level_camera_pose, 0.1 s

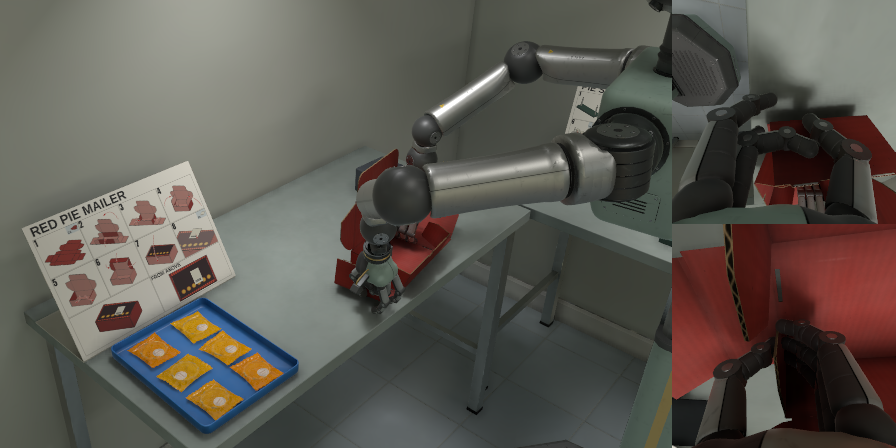R 215 1032 1634, -7 100 6, -55 1 -84, 0, tips 0 -12 143, 23 0 143, 0 3 145, -23 4 146. L 113 1014 1337, 3 97 24, -80 -12 59, 0, tips 0 31 144, 23 -17 147, 0 22 103, -23 -30 146. Base. Camera 1051, 1 52 85, 100 -2 0
R554758658493600506445501416000t500500500i500500500m500500500r500500500 L528754584503597524420488559000t500500500i500500500m500500500r500500500 B500500500

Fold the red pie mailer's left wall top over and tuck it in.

R554762659493600505446501416000t500517493i500495499m500494497r500490496 L532751587489596527421475556000t500501500m500500499
